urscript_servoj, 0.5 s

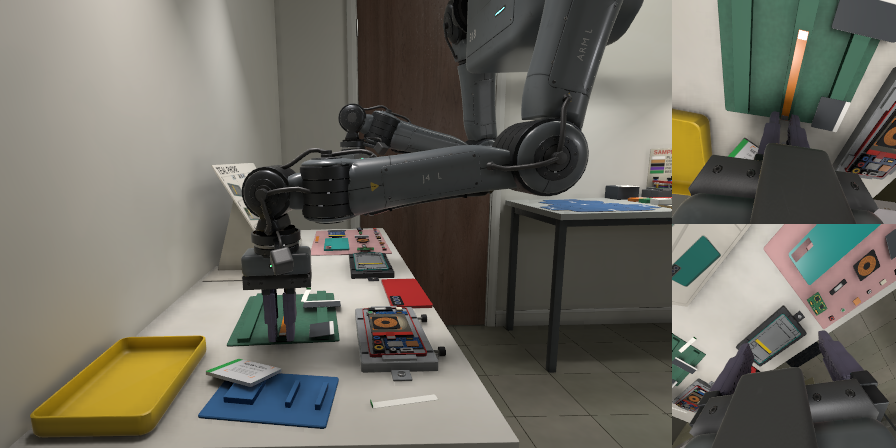R joints -15 7 -6 127 13 -112 25, 329 -250 163, 0 0 -100, -50 -87 1, 94. L joints 6 -1 1 83 -12 -89 -77, 464 228 22, -1 -2 -100, -100 -3 1, 15. Torso joints 559. Base. Camera 377 775 273, 0 -99 -17, -100 0 -3
servoj([-0.2535, 0.1212, -0.0980, 2.2100, 0.2341, -1.9568, 0.4325]) # right
rq_move(0) # right
servoj([0.1016, -0.0173, 0.0249, 1.4521, -0.2081, -1.5594, -1.3512]) # left
rq_move(214) # left
set_torso([0.559])
set_base([0.000, 0.000, 0.0000])

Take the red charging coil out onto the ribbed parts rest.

servoj([0.0938, -0.0226, 0.0313, 1.4855, -0.2132, -1.5841, -1.3527]) # left
rq_move(104) # left
